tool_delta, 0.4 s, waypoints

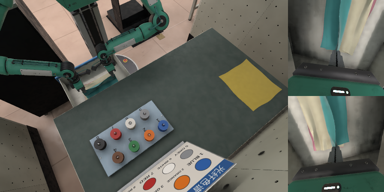R -414 879 450, 8 99 -12, 55 -14 -82, 2. L -238 879 573, 8 99 -12, -56 14 82, 2. Base. Camera 1610, -2 91 42, 100 2 0

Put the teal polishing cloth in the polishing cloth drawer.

R500465519495500500501 L501535520505500500501 B500500500
